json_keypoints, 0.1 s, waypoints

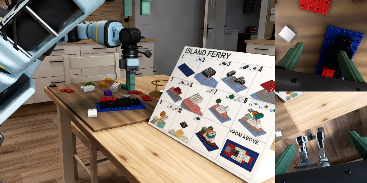R 419 -199 371, 0 0 -100, 0 -100 0, 110. L 551 223 84, 0 -1 -100, -13 -99 1, 72. Base. Camera 190 -823 341, 34 91 -25, 94 -35 0
{"right": {"points": [419.1, -198.6, 491.0, 419.1, -133.6, 371.0, 419.1, -263.6, 371.0]}, "left": {"points": [550.7, 223.8, 203.6, 544.5, 177.6, 83.9, 556.6, 268.4, 83.3]}, "base": [0.0, 0.0, 0.000]}

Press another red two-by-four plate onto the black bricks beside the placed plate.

{"right": {"points": [419.5, -199.0, 490.6, 419.5, -134.0, 370.6, 419.4, -264.0, 370.6]}, "left": {"points": [627.4, 241.9, 188.6, 621.0, 197.0, 68.5, 633.4, 287.7, 68.8]}, "base": [-0.1, 0.0, 0.000]}
